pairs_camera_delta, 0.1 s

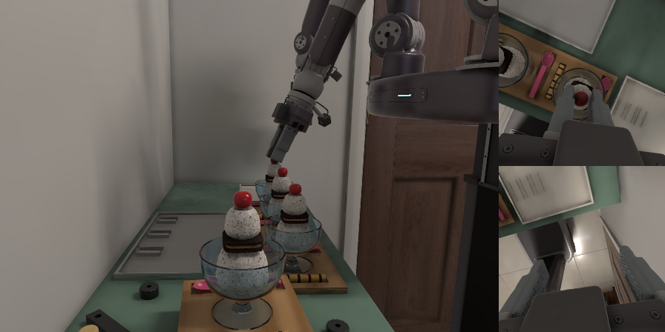R 169 -138 1075, -1 99 17, 5 -17 98, 94. L 61 -26 837, -43 90 4, -28 -18 94, 22. Base. Camera 272, 1 -98 -18

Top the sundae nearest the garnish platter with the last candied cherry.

R: position x=+0 y=+0 z=+0 grip=+1 | L: position x=+1 y=+1 z=+0 rotation rx=-0.1 ry=+0.0 rz=-0.1 grip=+8 | base forward=+0 left=+0 turn_left=+0.0
